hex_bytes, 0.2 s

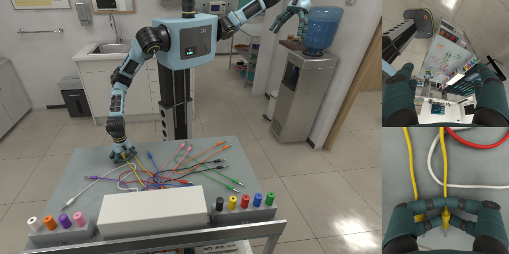R -331 744 775, 1 100 0, -80 1 -60, 0, tips 19 -4 107, 19 6 107, -19 12 107, -19 -11 107. L 409 189 976, -33 91 -23, 57 0 -82, 112, tips 19 66 131, 19 -66 131, -19 -66 131, -19 66 131. Base. Camera 734, 0 57 82, 100 1 0

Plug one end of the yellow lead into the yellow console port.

8048047CA7FF7FD7E4FF7800800800800808813800800800800800800800800800800800800000800800800800800800800800800800800800800800800
